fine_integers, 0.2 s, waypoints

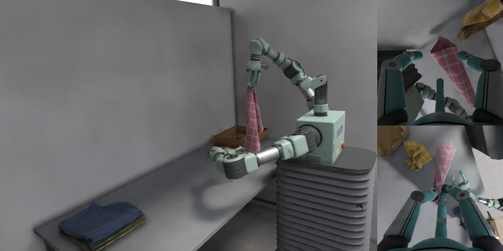R 438 -68 1305, 16 6 -99, -42 91 -1, 0, tips 0 -5 147, 8 5 149, 0 5 144. L 438 131 905, 0 -93 -37, 100 0 0, 79, tips 0 48 147, 41 -24 146, -41 -24 146. Base. Camera -325 1475 1492, 62 -75 -24, -78 -62 -8
43755,-6789,130517,-6458,28994,393,0,0,-489,14741,826,472,14905,23,537,14445,43831,13150,90477,14841,14836,-9993,7937,0,4788,14683,4101,-2375,14632,-4130,-2401,14638,0,0,0

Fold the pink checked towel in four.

43795,-6716,130627,-6706,28875,328,5569,0,3097,11848,-3386,-1932,10289,3267,-1873,10671,43834,13142,90476,14841,14837,-9993,7964,0,4808,14684,4133,-2384,14635,-4120,-2418,14635,-3,10,3
